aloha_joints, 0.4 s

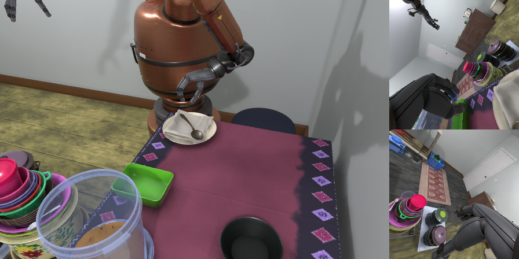R joints -37 49 -3 89 -63 37 80, 538 109 402, 0 0 -100, 100 0 0, 81, tips 13 -10 103, 18 89 104, 3 90 105, -11 90 102. L joints 56 60 -46 125 -80 -97 -25, 162 433 173, 41 9 -91, -88 30 -37, 22, tips 13 -22 105, 18 -56 105, 3 -57 105, -11 -57 102. Torso joints 216. Camera 465 1132 617, -34 -73 -60, -90 44 -2
[0.982, 1.044, -0.809, 2.182, -1.397, -1.692, -0.439, 0.27, 0.013, -0.022, 0.105, 0.018, -0.056, 0.105, 0.003, -0.057, 0.105, -0.011, -0.057, 0.102, -0.654, 0.852, -0.061, 1.558, -1.103, 0.644, 1.393, 1.00, 0.013, -0.010, 0.103, 0.018, 0.089, 0.104, 0.003, 0.090, 0.105, -0.011, 0.090, 0.102, 0.216]

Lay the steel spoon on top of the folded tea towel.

done
